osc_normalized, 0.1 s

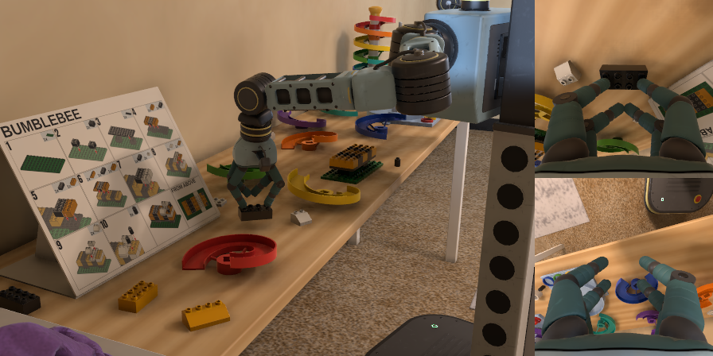R 308 -393 189, 2 1 -100, 0 100 1, 40, tips 18 -28 131, 19 28 131, -19 27 131, -19 -27 131. L 256 521 62, 16 -11 -98, 59 81 0, 35, tips 19 25 130, 19 -26 131, -19 -7 126, -19 8 126. Base. Camera -571 1456 492, 62 -73 -30, -76 -65 0

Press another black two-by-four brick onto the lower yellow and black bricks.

[0.000, 0.000, 0.000, 0.000, 0.000, 0.000, 0.30, 0.000, 0.000, 0.000, 0.000, 0.000, 0.000, 0.000, 0.000, 0.000, 0.000, 0.000, 0.000, 0.007, -0.071, 0.085, 0.001, 0.000, -0.158, 0.65, 0.000, 0.000, 0.000, 0.000, 0.006, -0.003, 0.000, 0.000, 0.000, 0.000, 0.000, 0.000, 0.000, 0.000, 0.000]
